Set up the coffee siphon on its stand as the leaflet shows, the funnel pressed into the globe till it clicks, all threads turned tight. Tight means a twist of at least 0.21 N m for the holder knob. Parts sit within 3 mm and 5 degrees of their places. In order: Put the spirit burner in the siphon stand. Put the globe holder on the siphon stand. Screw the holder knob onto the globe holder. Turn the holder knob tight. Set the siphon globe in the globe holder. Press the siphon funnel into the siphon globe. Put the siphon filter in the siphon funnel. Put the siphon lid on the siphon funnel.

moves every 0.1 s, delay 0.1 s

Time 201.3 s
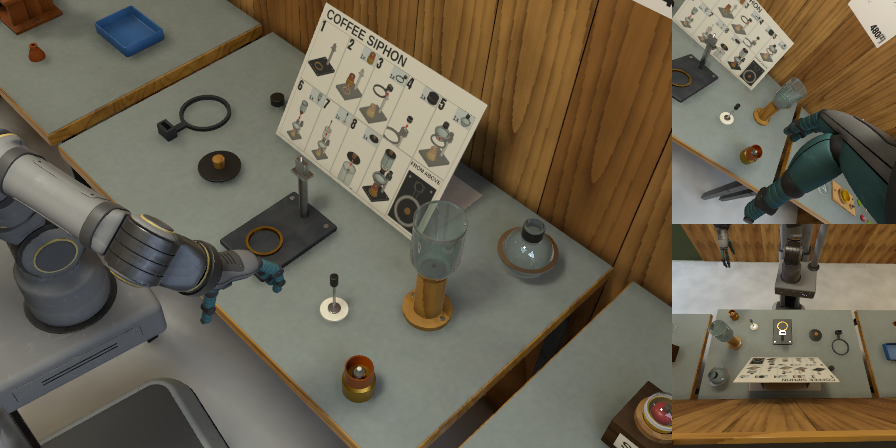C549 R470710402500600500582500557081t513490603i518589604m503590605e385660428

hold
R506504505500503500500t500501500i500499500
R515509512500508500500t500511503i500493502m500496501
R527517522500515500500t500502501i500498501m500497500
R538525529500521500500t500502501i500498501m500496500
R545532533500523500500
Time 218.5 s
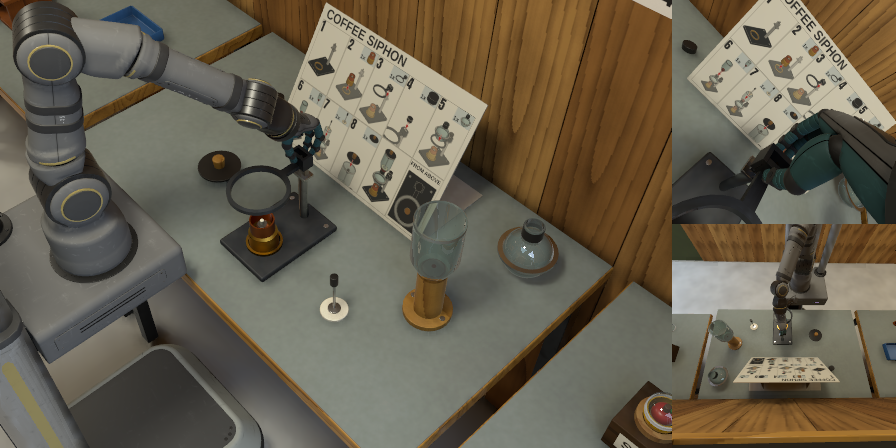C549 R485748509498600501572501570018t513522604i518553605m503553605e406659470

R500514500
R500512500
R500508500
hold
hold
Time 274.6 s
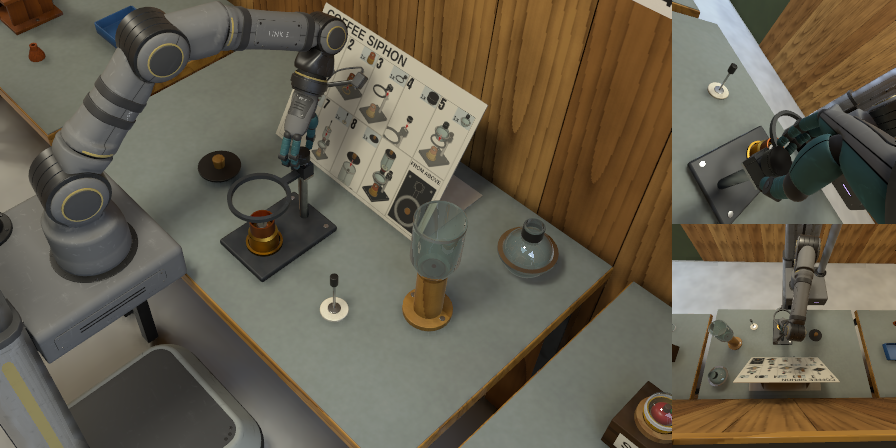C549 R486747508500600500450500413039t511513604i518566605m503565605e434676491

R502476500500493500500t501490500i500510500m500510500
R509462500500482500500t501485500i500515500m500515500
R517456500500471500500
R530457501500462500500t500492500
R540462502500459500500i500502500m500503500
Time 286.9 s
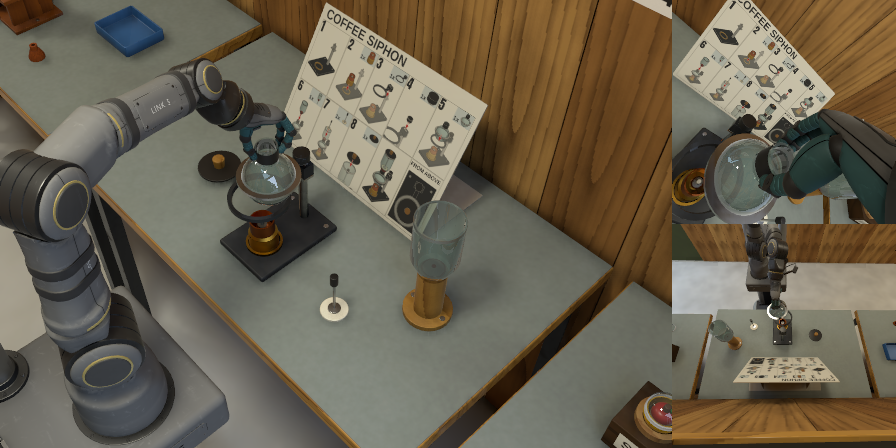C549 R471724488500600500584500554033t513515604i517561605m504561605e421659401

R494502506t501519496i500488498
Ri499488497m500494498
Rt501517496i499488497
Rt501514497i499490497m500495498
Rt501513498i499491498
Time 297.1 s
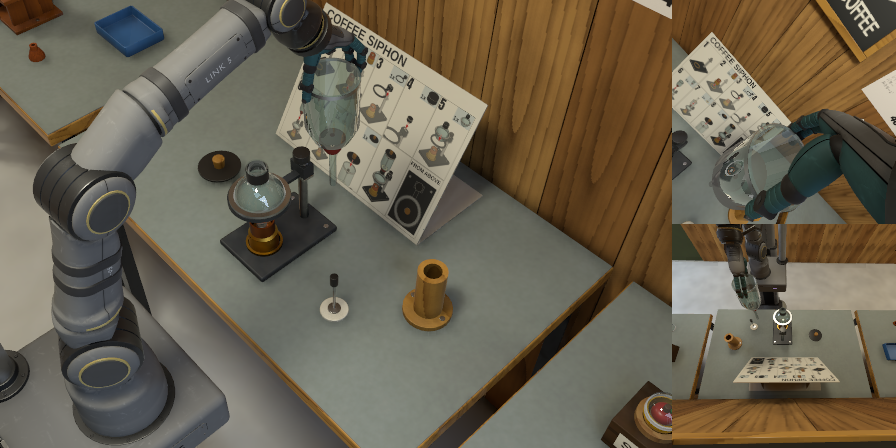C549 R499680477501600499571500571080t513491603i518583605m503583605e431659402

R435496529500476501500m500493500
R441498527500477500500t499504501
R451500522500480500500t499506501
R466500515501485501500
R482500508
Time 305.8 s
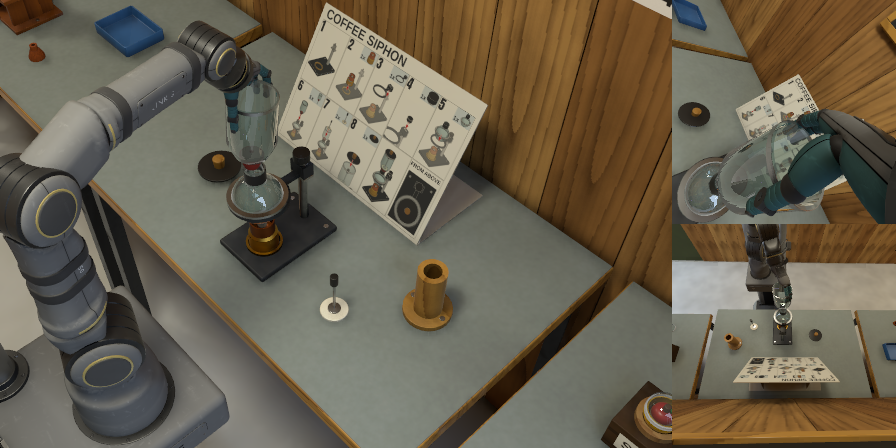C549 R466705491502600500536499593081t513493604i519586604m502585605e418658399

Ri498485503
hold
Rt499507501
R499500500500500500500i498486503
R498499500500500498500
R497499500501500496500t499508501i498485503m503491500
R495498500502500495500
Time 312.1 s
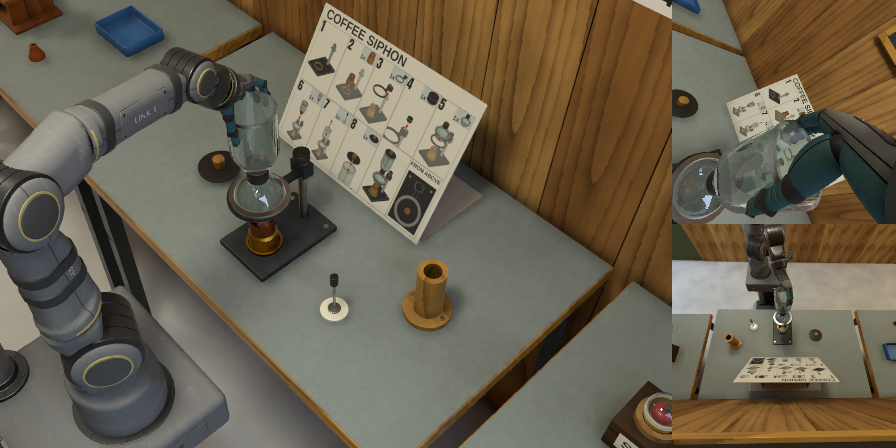C549 R465712492517598503535491593081t513493603i519591603m503587606e413659397

R500502500500499500500t500498500i500498501m500502500
R500501499t500499500i500499501m500503500
R500495499t501496499i499502499m500508497
R501487499t501491495i498507496m501513493
R501478500499499502500t499491494i498506495m501510494
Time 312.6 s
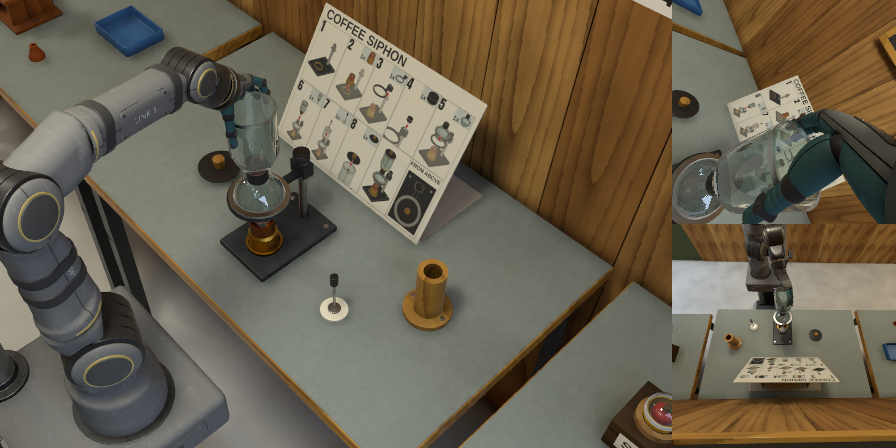C549 R465712492517599503534491594081t513485602i519595601m502592604e413659397

R501472500499499504500t499494495i499504496m501505497
R501474500499500506500t500499499i500500499
R501477500499500506500t501502501
R502485500i500499501
hold
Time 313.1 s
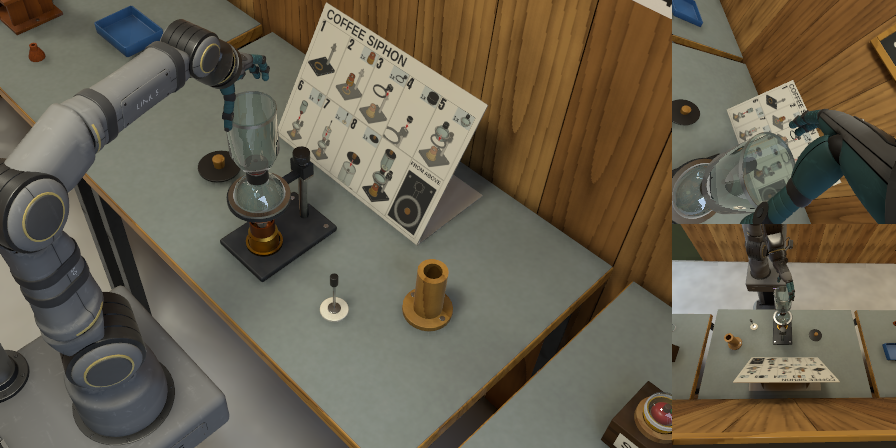C549 R465702492511599502534494594081t513479598i518599598m503599600e415659397

R501498500
hold
hold
R511499496t500505502i500495503m500494503
R524497490t500510505i500490506m500488505
R541498482t499510505i500489506m500487505
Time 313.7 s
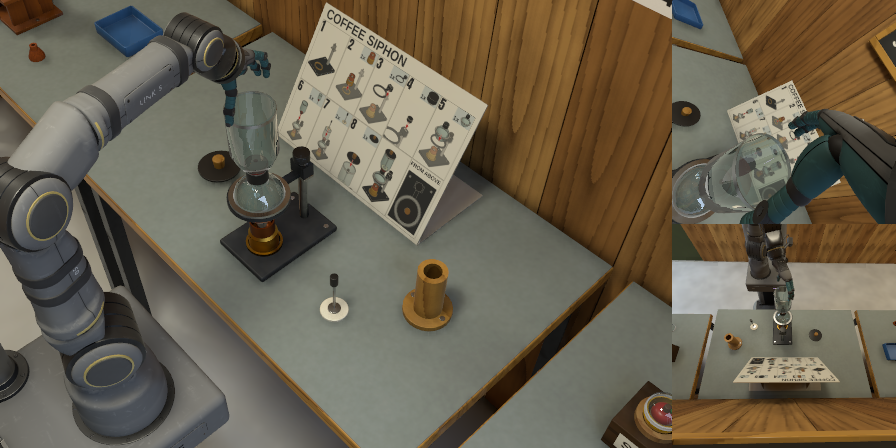C549 R467700491510599502534495594081t513482599i518597600m503597601e416659397

R550502474500499501500i500488504m500489503
R553512468t500504502i500487502m500490501
R550523464500499501500t500506502m500488500
R541536462500499501500t500509501i500490500m500488500
R532546462500498501500i500488500m500488500
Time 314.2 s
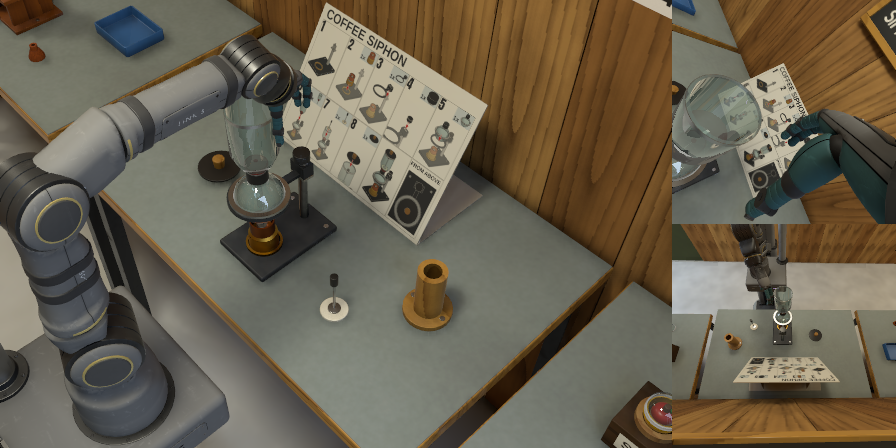C549 R486704481509600502533495594073t513493604i518579605m504578605e420658398

R523554464499498502500t500508500i500488500m500489500
R517558466499497502500t500510500i500495500m500495500
R513560468499497502500t500512500i500496500m500496500
R512561470499496502500t500508500i500499500m500499500
R511563471499496503500t501508500i500492499m500495499
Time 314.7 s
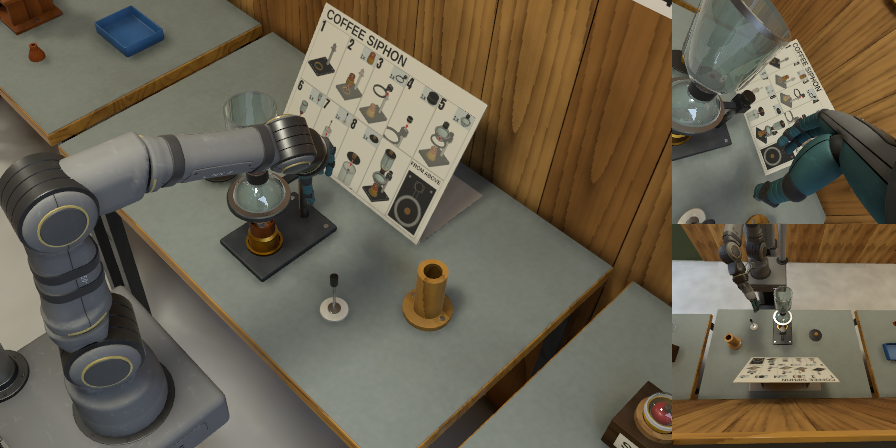C549 R494725467507600502530496595047t513508605i518567605m504567605e423658398

R512563473499496503500t500501500i500498500m500499500
R512564476499496503500t500502500i500498500m500499500
R512562479499495503500t501516498i500492499m500496500
R510553484499496503500t500502500i500502500m500501500
R508541488499496502500e532509503
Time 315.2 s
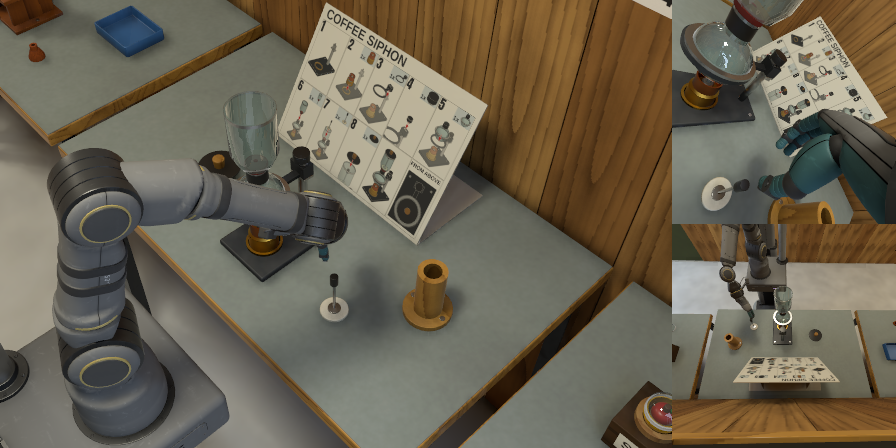C549 R499751457502600501524499597031t513518604i518560605m504563605e435660401

R504525493499498501500
hold
Rt500499500
hold
hold
R501509501t500505500i500495500m500495500
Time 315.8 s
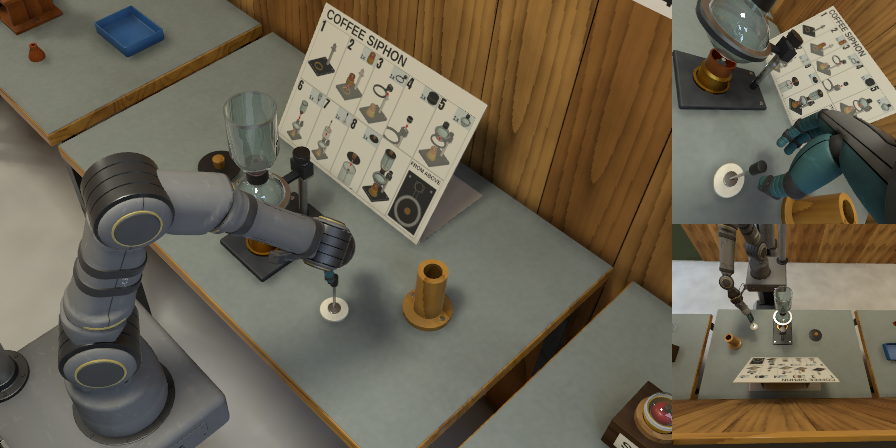C549 R500759454501600500521500598039t513514605i518565605m504565605e444662402

R501517501500500501500
R501523501t500505500
R501523500t500504500i500496500m500495500
R500516500t500504500i500496500m500495500
Rt500504500i500496500m500495500
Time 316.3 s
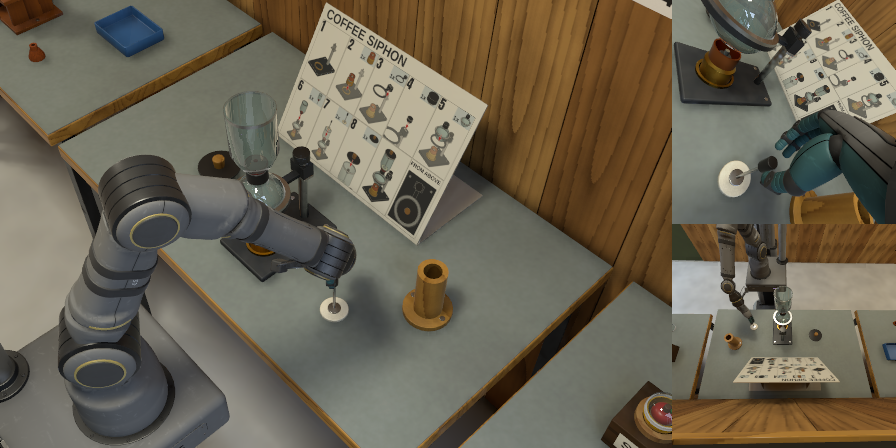C549 R500765455500600500521500598027t513519605i518559605m504559605e448664402

R500503500t500505500i500496500m500495500
Rt500505500i500496500m500495500
Rt500504500i500496500m500495500
Rt500505500i500495500m500495500
Rt500505500i500495500m500495500
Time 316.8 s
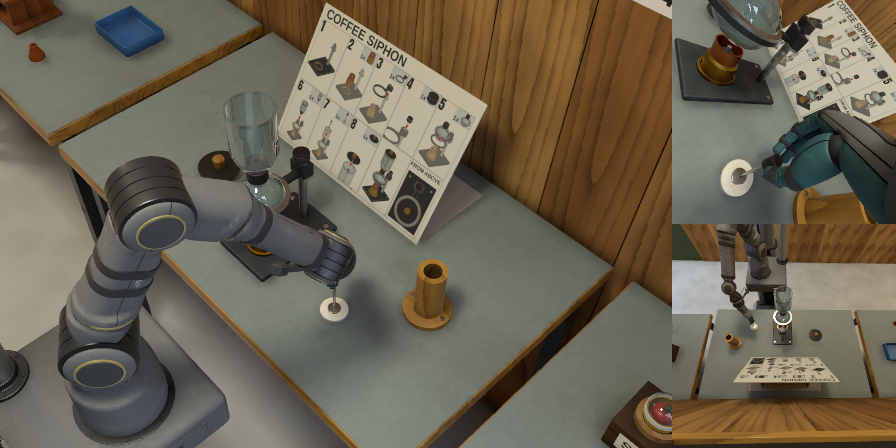C549 R500767455500600500521500598015t513525605i518553605m504552605e449664403

Rt500505500i500495500m500495500
Rt500500499i500500499m500495500
Rt500502500i500499500m500499500
Rt500507498i500496499m500499499
Rt501512497i499493499
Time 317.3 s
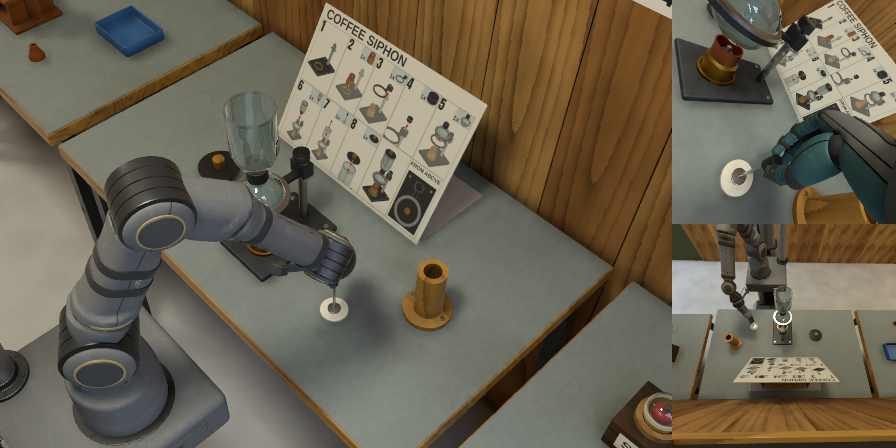C549 R500767455500600500521500598010t513527605i518551605m504547606e449664403

Rt500510497m500498499
Rm500497499
hold
Rt501509497i500493497
R500494500t501510497
R500480500
R499462501501500500500
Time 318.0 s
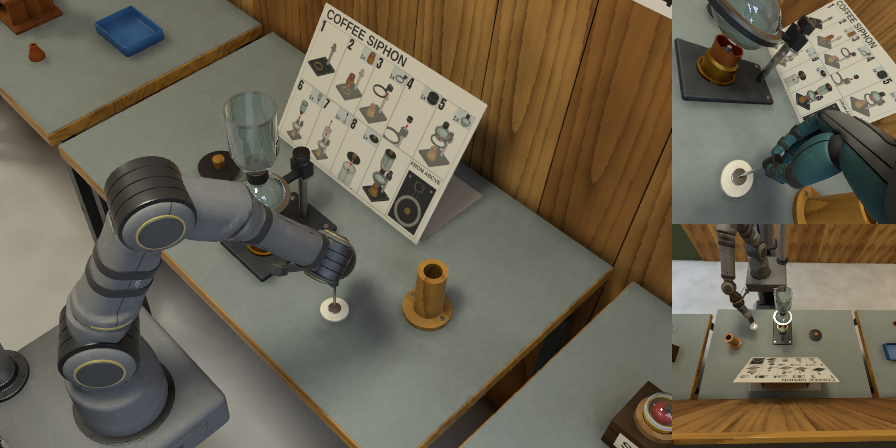C549 R500767455500600500521500598008t513528605i518550606m503547605e449664403

R498445503m500497498
R496434506502501499500
R495429509t501511497i499493498
R494427512502501500500t502512496i499492497
R493428514502501500500
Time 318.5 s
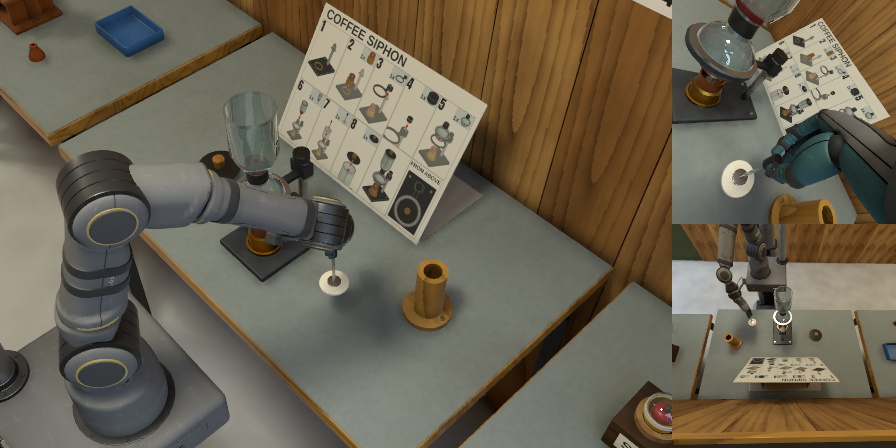C549 R499746456501600502522498598007t513529605i518550605m503547605e436660400

R492428515
R491428515
R490428516501500500500
R490429516502501500500
R489429517
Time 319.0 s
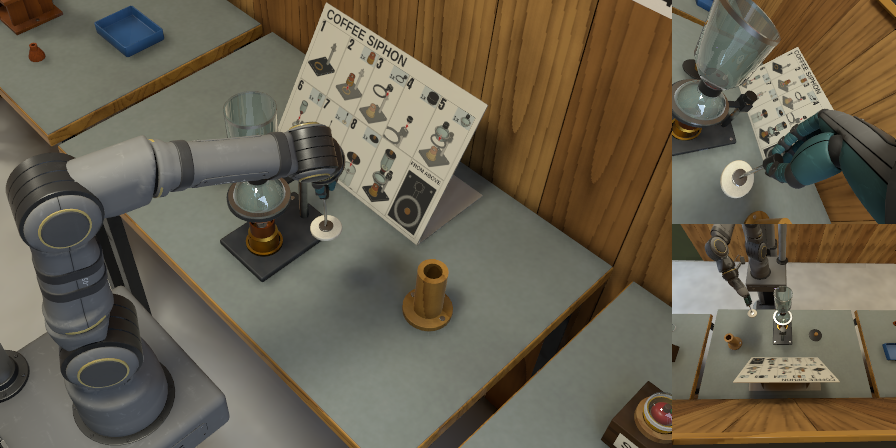C549 R496716462501600504523496597007t513529604i517551605m503547605e425658398

R487430518
R484431521501500500500
R480434523
R473440528501500500500
R466448533
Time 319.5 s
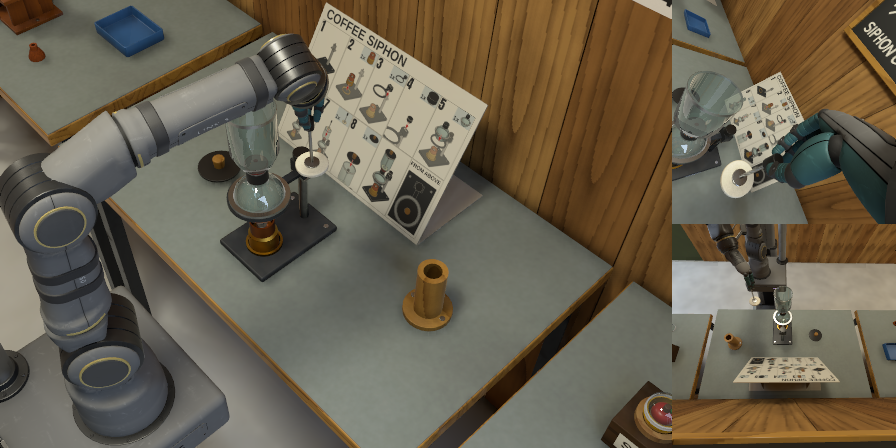C549 R490688470501600505524495597007t513529604i517551605m503547605e423658398

R458461538502500500500
R452478543t500511497i500491497
R453494541
R459505534
R472509523
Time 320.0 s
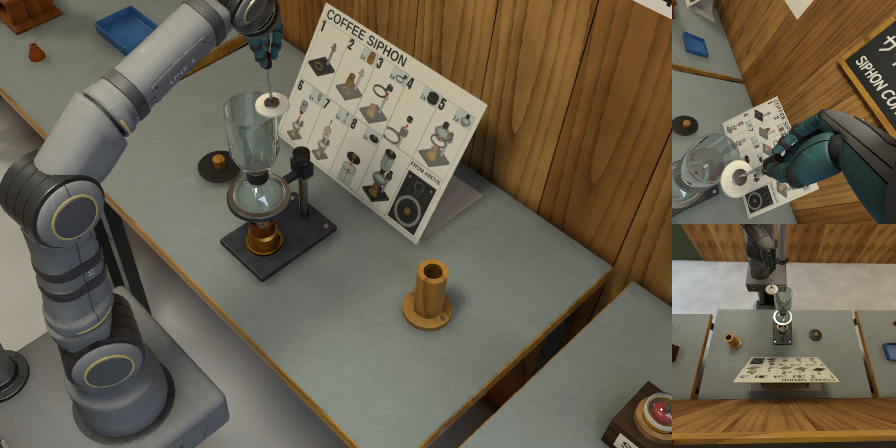C549 R474673485502600507524493597007t512529605i518550605m503547605e424658400

R484507512
hold
hold
hold
hold
